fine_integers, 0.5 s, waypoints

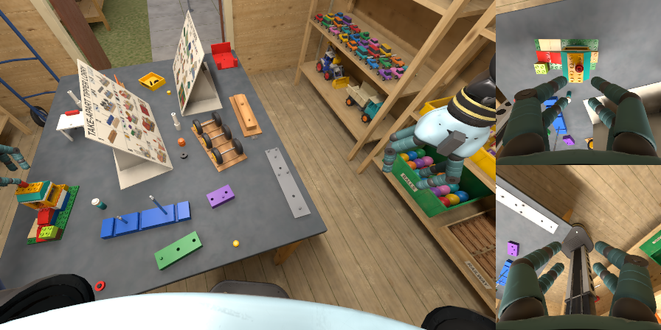R 363 -290 1127, -7 4 -100, -54 -84 0, 46, tips 19 -31 131, 19 31 131, -19 31 131, -19 -31 131. L 368 664 988, 1 -9 -100, 98 21 -1, 33, tips 18 25 131, 19 -24 131, -19 -24 132, -19 24 132. Base. Head 4 56. Camera 123 6 1467, 56 4 -83, 7 -100 0
36303,-29002,112745,-29903,8776,1190,4589,1862,-3121,13086,1857,3088,13100,-1857,3080,13083,-1857,-3064,13123,36822,66406,98807,19304,23933,-1062,3297,1824,2550,13135,1857,-2368,13133,-1857,-2363,13154,-1857,2351,13165,0,0,0,719,9781

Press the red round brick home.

36336,-28942,112735,-29893,8774,1201,4578,1863,-3116,13063,1857,3093,13094,-1857,3101,13069,-1857,-3077,13045,36879,66531,98800,19318,23931,-930,3109,1825,1923,13094,1857,-1872,13109,-1857,-1851,13102,-1857,1908,13113,3,-18,-3,720,9781
